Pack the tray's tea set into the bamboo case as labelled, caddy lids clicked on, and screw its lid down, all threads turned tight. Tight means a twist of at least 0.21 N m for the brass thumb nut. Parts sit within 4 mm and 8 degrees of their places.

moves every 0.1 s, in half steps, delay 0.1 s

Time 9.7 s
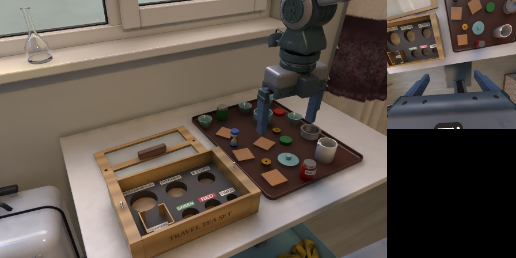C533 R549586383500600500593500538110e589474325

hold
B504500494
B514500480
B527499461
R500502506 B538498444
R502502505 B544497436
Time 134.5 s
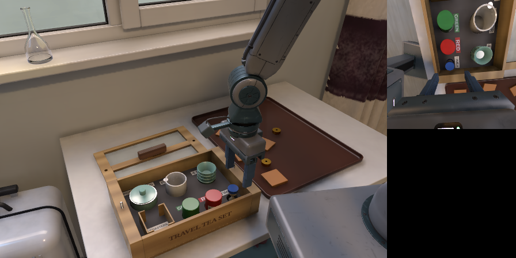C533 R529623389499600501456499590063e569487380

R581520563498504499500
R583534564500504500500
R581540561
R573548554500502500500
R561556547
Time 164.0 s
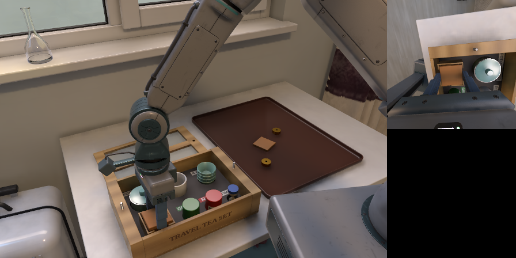C533 R481630363499600492455506589053e538505378

R500504500513500499500
R500504500511500498500
R500512500
R500516500
R500514500
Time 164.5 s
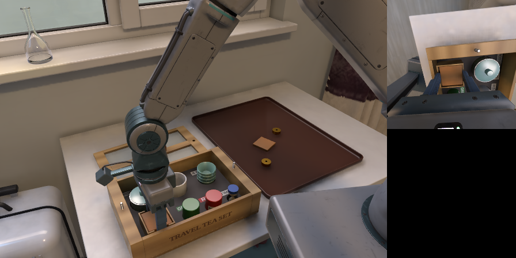C533 R480633363500600501456499590053e534504371

R500504500
hold
hold
R500500500500500500510
R500500500500500500504
hold
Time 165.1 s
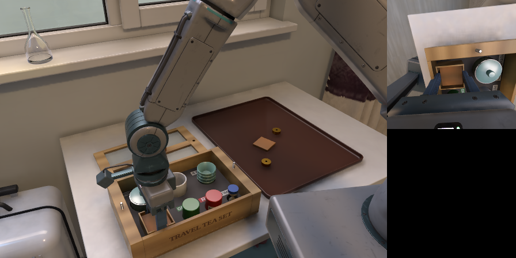C533 R480634364500600501456499590061e533505371

hold
R500496500
R500490500
R500484500
R500482500
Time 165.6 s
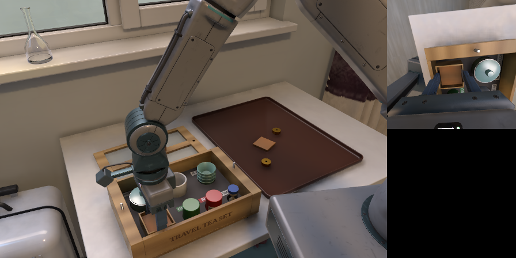C533 R480632363500600500455500590057e534504371

R502486501
hold
hold
hold
R500486500
R505472504502500501511
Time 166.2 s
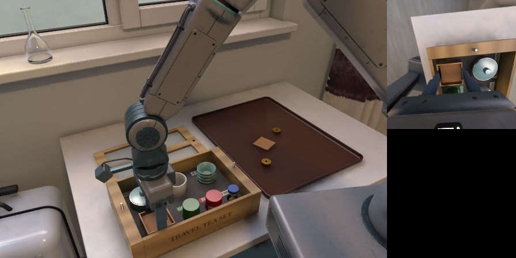C533 R480630363500600500455500590057e535503371

R520456521502498501500
R537452542500494500500
R556464567498492499500
R570482579498490499500
R577496583500490500500
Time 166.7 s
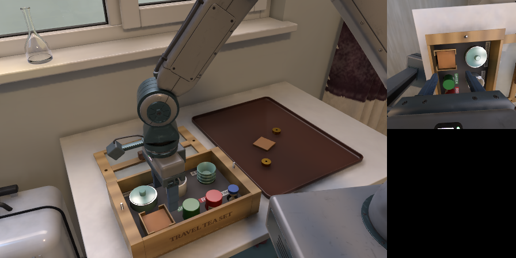C533 R487621371500600501452499588068e546496373

R576500585500490500500
R576502585501490498500
R576502585500488500500
R576502585500488500500
R576502585500490500500
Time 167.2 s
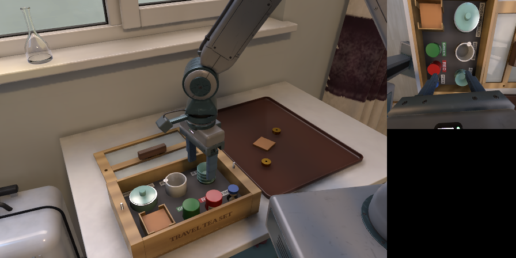C533 R507620393500600501444499583068e561492383

R575504585501490498500
R575502585501490498500
R575502585500488500500
R576502585500490500500
R576504585500490500500
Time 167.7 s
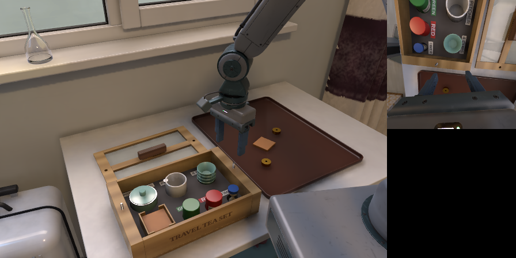C533 R527621416500600500436500577068e576493392

R574502586500490500500
R574502586500488500500
R575506585502488501500
R573516584502490501500
R569530576501492498500
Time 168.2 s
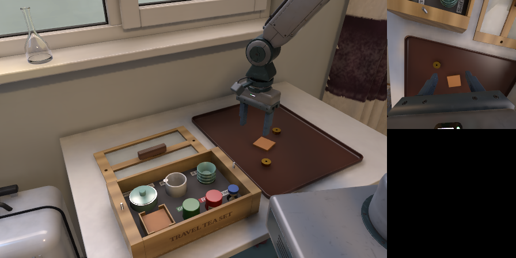C533 R547622438500600500429500570068e592497401

R549554555501494498500
R526574532500496500500
R508572512
R501556503
R499532497
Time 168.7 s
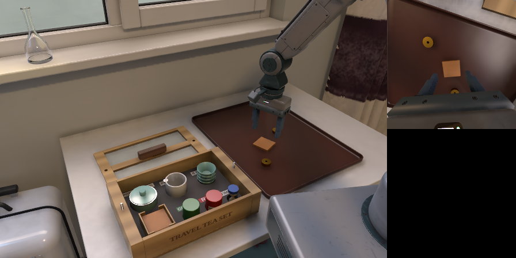C533 R558636451500600500425500566068e597509411

R499516497
R500506500
R502504501
hold
R500500500
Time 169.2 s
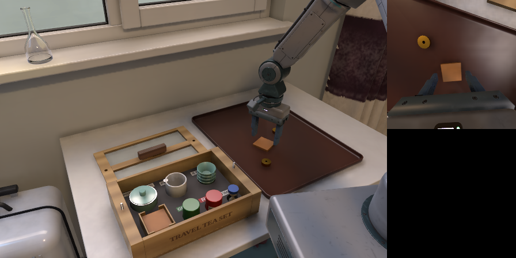C533 R558641451500600500425500566068e596512414

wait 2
R500508500
R500518500
R500522500
R500518500
R500510500
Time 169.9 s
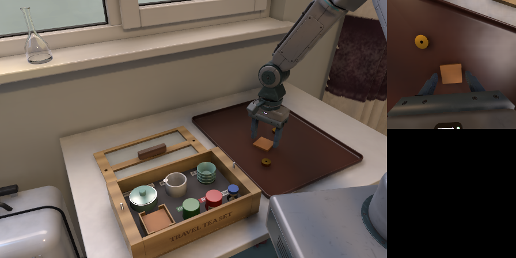C533 R558644451500600500425500567068e595513415

hold
hold
R500500500500500500477
hold
hold
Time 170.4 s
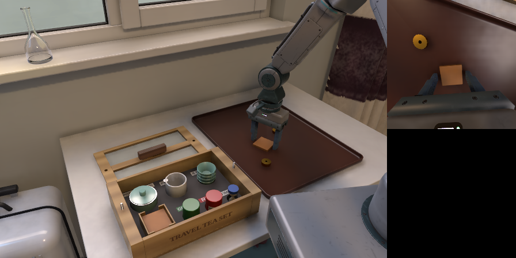C533 R558646451500600500425500567056e594514416

hold
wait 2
R500488500
R500470500
R500442500
R497422497
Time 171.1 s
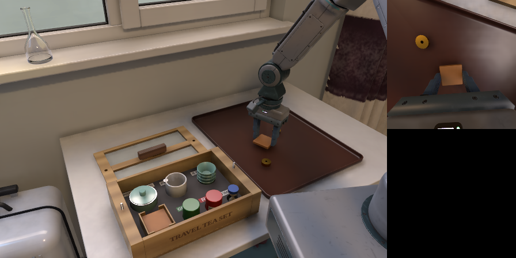C533 R558641451500600500425500566053e595513414

R483418478500502500500
R463428456497504501500
R445452436496508500500
R431472422494510500500
R424488415492510499500
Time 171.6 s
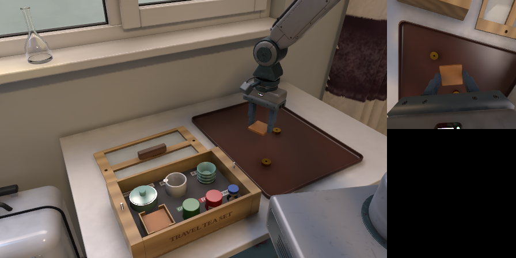C533 R550624441500600499428501570053e595500404

R424492413493510502500
R428494414493510502500
R428492414493510502500
R426494414494510500500
R424494415494512500500
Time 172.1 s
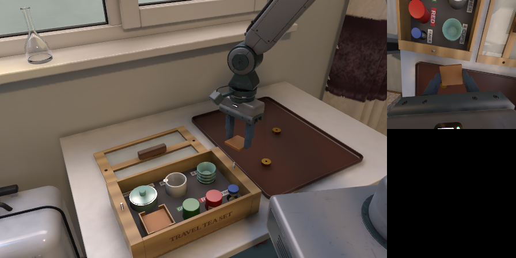C533 R530622418499600493435505576053e582496398

R424494415494512500500
R426492414494510500500
R426492414494510500500
R425492415493510502500
R425494415493510502500
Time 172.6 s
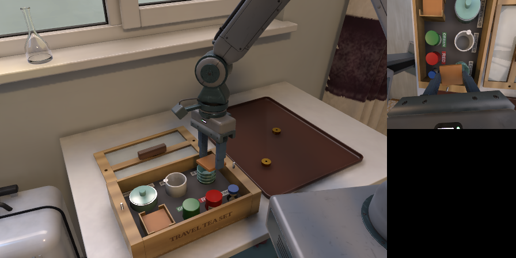C533 R510620395498599488443509582053e568495392

R425494415494510500500
R424494413492510499500
R426494414492510499500
R428500419494510500500
R434504425496510500500
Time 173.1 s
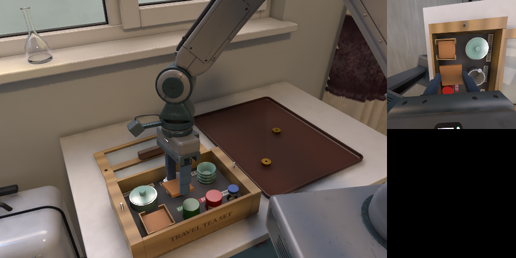C533 R490619373497598482451515586053e555497386

R451512445496506500500
R471518465497504501500
R487516484
R494510493
R500504500
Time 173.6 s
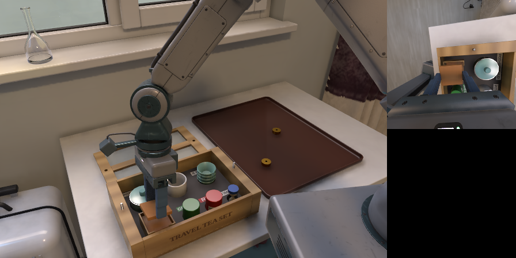C533 R481622362496598480454517587053e544502382

R501502503
hold
R500500500
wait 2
R500512500
R500522500501502498500
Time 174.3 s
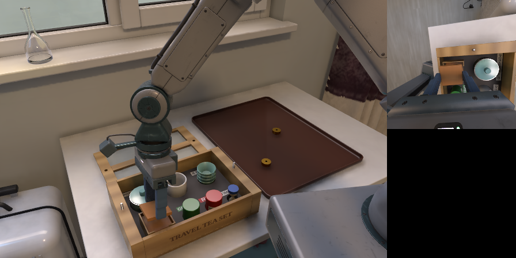C533 R481623362496598480454516587053e544502382

R500526500
R499518502
R502512505
R503508503
R501508503
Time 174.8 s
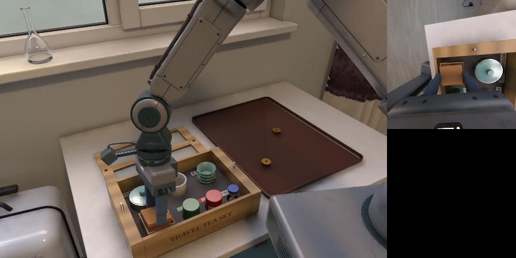C533 R481628363497598480455517588053e541505383

R499506502504500500500
R499506502509500499500
R500504500513500499500
R500504500514500497500
R500504500514500497500
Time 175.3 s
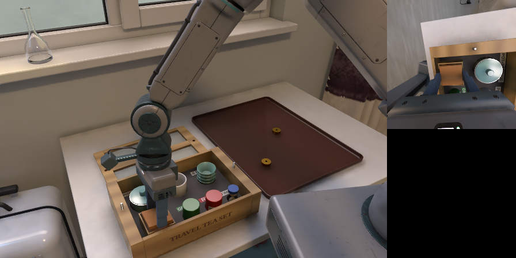C533 R481630363497599485455512589053e539504379

R500506500514500497500
R498504499513500499500
R498504499513500499500
R500502500511500500500
hold
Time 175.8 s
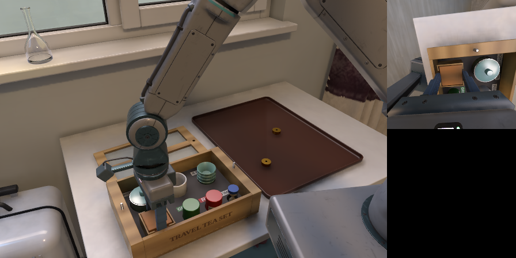C533 R480631363499600498455502590053e535503370

hold
hold
R500500500
R500500500500500500510
R500500500500500500504
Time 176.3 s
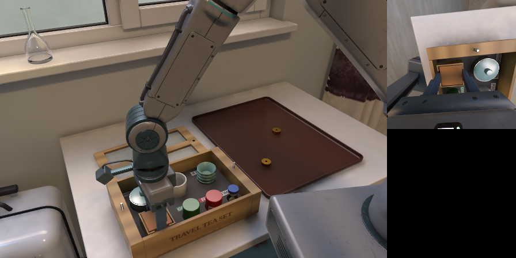C533 R480631363499600500455500590053e534502368

hold
R501500496
hold
R500494500
R500486500
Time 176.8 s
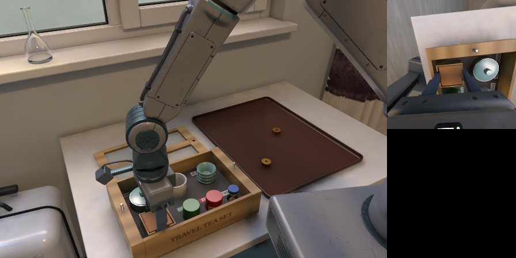C533 R480631363500600500455500590057e534502368

R500482500
R502484501
R502490501
hold
hold
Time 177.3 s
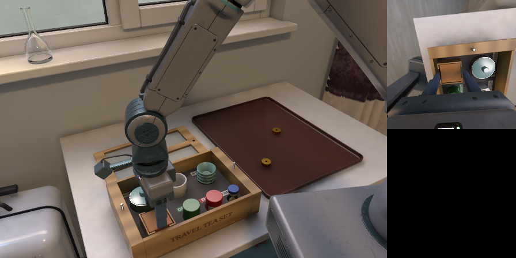C533 R481628363499600500455500590057e536500368

hold
R499496508
R498492523500500500475
R492490548
R489492573
R486496591500498500500
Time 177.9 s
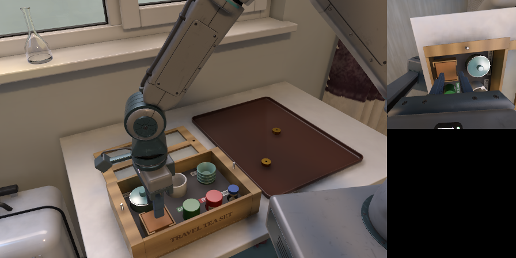C533 R480626368499600500455500590032e537500370

R485500601
R483500605500498500500
R484500608500498500500
R484500608
R484502608502498501500
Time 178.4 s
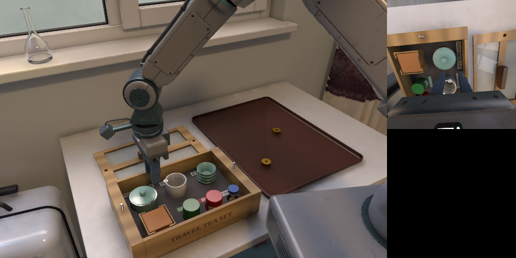C533 R476626394500600500454500589032e540507384

R483502605
R483502605500498500500
R483502605500498500500
R485508606
R485522595502498501500
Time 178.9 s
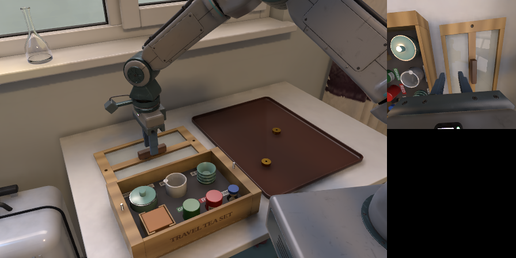C533 R472626422500600500453500588032e540518396

R487536579
R492540548
R498536523
R499524504
R498514499
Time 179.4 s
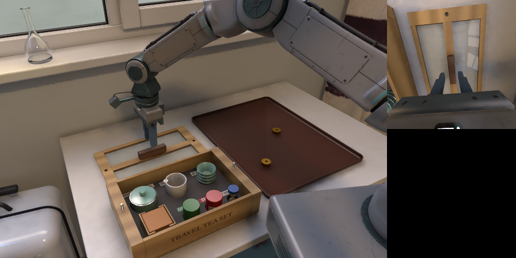C533 R469634439500600500452500588032e538532403

hold
R502502501
hold
hold
hold
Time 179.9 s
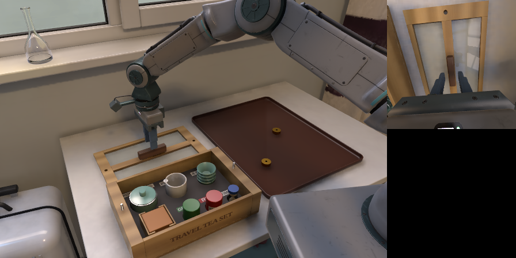C533 R469636439500600501452499588032e537534404

R500508500
R502518501
R502530501
R502536501
R500530500
R500520500
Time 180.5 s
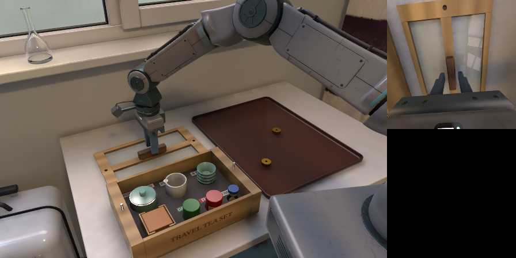C533 R470642439500600500452500588032e537537404

R500508500
hold
hold
R500500500500500500477
hold
